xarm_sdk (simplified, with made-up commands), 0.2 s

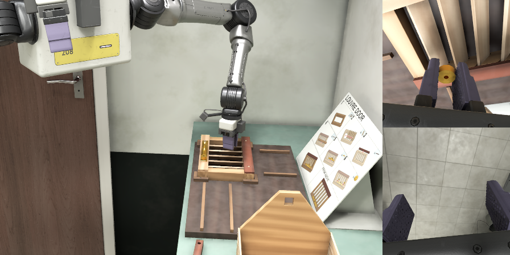R 502 -251 631, 13 6 -99, 93 -36 10, 94. L 251 443 126, 1 0 -100, -40 92 0, 20. Base. Camera 1348 -591 840, -72 56 -40, 61 79 2
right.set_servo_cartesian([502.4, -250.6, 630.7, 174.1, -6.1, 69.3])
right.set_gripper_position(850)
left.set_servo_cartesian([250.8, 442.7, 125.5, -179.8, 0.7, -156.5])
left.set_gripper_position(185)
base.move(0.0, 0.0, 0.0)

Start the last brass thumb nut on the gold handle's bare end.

right.set_servo_cartesian([502.7, -250.7, 630.4, 174.1, -6.0, 69.3])
left.set_servo_cartesian([199.2, 449.1, 125.5, -179.8, 0.7, -140.0])
left.set_gripper_position(0)
